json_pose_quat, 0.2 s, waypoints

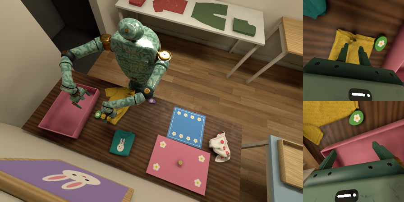R 552 -262 162, 0 10 -100, 100 -6 0, 110. L 582 -47 75, 7 -15 -99, -8 -99 14, 32. Base. Camera 811 346 1124, -42 -10 -90, -32 95 5
{"right": {"position": [0.552, -0.262, 0.162], "rotation": [0.035, -0.726, -0.686, -0.035], "gripper": 0.110}, "left": {"position": [0.582, -0.047, 0.075], "rotation": [0.074, 0.996, -0.035, 0.036], "gripper": 0.032}, "base": [0.000, 0.000, 0.000]}

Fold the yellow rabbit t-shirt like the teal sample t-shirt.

{"right": {"position": [0.551, -0.264, 0.162], "rotation": [0.034, -0.732, -0.680, -0.036]}, "left": {"position": [0.582, -0.048, 0.069], "rotation": [0.078, 0.996, 0.000, 0.037]}}
